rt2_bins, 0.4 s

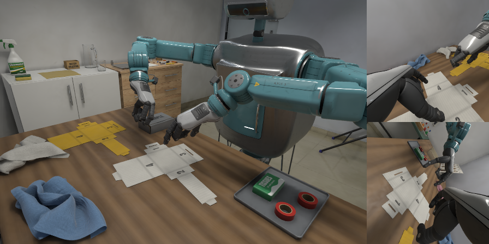R 549 -109 102, 33 0 -94, 8 100 3, 28, tips 16 16 115, 16 74 107, 6 44 73. L 501 51 106, -2 -49 -87, -100 6 -1, 54, tips 15 0 125, 15 -94 126, 6 -44 74. Base. Camera 851 504 408, -57 -72 -40, -79 61 3

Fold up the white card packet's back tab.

0 150 163 125 127 127 130 173 129 128 123 127 131 129 128 128 129 127 130 129 122 130 128 109 128 128 128 128 128 128 128 128 128 128 128 128
